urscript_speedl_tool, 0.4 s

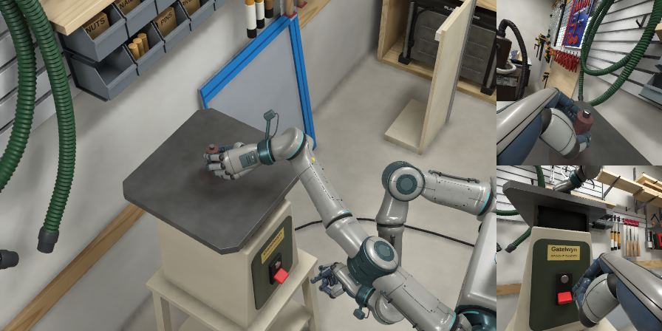R 84 1597 969, -82 55 17, -20 -56 81, 0, tips 22 45 80, 18 50 119, 6 36 87, -9 31 78, -20 32 71. L -167 1248 1144, -66 49 57, 71 15 69, 27, tips 17 -28 121, 21 -70 123, 5 -69 122, -13 -65 120, -27 -67 108. Camera 2379, -5 75 66, 100 6 0

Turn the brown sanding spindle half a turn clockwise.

speedl(in_tool([0.000, 0.000, 0.000, 0.00, 0.00, 0.00]), a=5) # right
rq_move(255) # right
set_thumb([0.000, 0.000, 0.000]) # right
set_index([0.000, 0.000, 0.000]) # right
set_middle([0.000, 0.000, 0.000]) # right
set_ring([0.000, 0.000, 0.000]) # right
set_little([0.000, 0.000, 0.000]) # right
speedl(in_tool([0.000, 0.000, 0.001, -0.47, 0.08, 0.27]), a=5) # left
rq_move(221) # left
set_thumb([0.000, 0.000, 0.000]) # left
set_index([0.000, 0.000, 0.000]) # left
set_middle([0.000, 0.000, 0.000]) # left
set_ring([0.000, 0.000, 0.000]) # left
set_little([0.000, 0.000, 0.000]) # left
